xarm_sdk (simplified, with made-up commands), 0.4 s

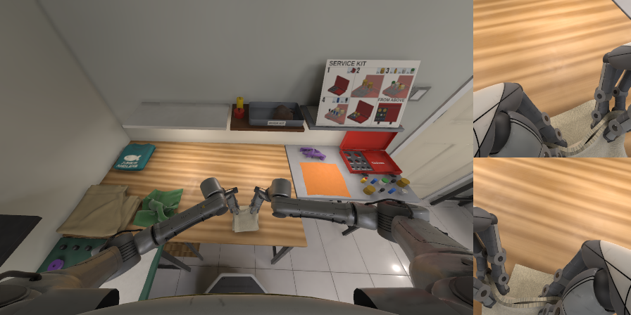R 464 -79 77, -43 42 -80, 87 -2 -49, 0, tips 17 40 135, 26 54 136, 8 55 137, -11 47 128. L 462 0 77, -45 -40 -80, -88 2 48, 0, tips 16 -37 135, 25 -52 135, 8 -54 137, -11 -51 131. Base. Head 0 48. Camera 134 -1 836, 67 0 -75, 0 -100 0
right.set_servo_cartesian([463.6, -78.6, 76.9, -148.7, -20.9, 76.5])
right.set_gripper_position(0)
right.move_thumb(16.7, 39.8, 134.9)
right.move_index(26.1, 54.0, 135.7)
right.move_middle(7.7, 55.2, 136.5)
right.move_ring(-11.3, 47.5, 128.4)
left.set_servo_cartesian([462.1, -0.3, 77.4, 149.3, -21.0, -79.5])
left.set_gripper_position(2)
left.move_thumb(16.2, -36.6, 135.2)
left.move_index(25.3, -51.8, 135.0)
left.move_middle(7.6, -54.4, 136.5)
left.move_ring(-11.2, -51.2, 131.2)
base.move(0.0, 0.0, 0.0)
head.move(-0.1, 48.1)

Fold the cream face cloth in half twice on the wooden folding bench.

right.set_servo_cartesian([462.9, -79.1, 87.2, -149.6, -21.1, 76.8])
right.move_thumb(23.6, 85.2, 109.6)
right.move_index(17.1, 28.3, 121.8)
right.move_middle(4.9, 38.4, 127.5)
right.move_ring(-11.3, 46.8, 128.1)
left.set_servo_cartesian([460.6, 0.8, 87.1, 150.2, -21.1, -79.7])
left.set_gripper_position(0)
left.move_thumb(23.2, -84.6, 109.2)
left.move_index(17.0, -27.8, 122.0)
left.move_middle(4.7, -38.4, 127.7)
left.move_ring(-11.2, -51.9, 131.3)
